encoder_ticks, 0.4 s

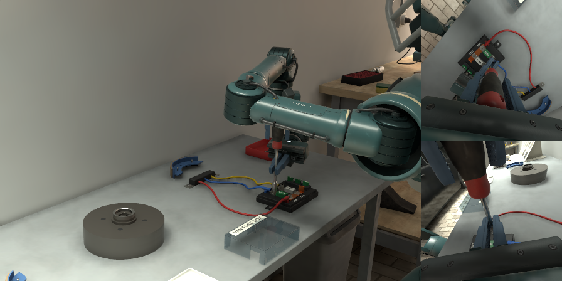R joints 58 34 -74 93 -49 47 -75, 426 47 99, -18 94 -30, 98 19 0, 7. L joints 97 22 -83 97 -81 99 -159, 430 42 198, -1 0 -100, 82 57 -1, 42. Torso joints 341. Base. Camera -340 1278 652, 60 -74 -31, -77 -64 2
2706,2432,1209,3106,1489,2584,1196,7,3156,2296,1107,3151,1124,3174,239,42,341,0,0,2048

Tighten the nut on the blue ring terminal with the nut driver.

2706,2432,1209,3107,1489,2584,1196,7,3161,2296,1101,3153,1128,3169,293,46,341,0,0,2048
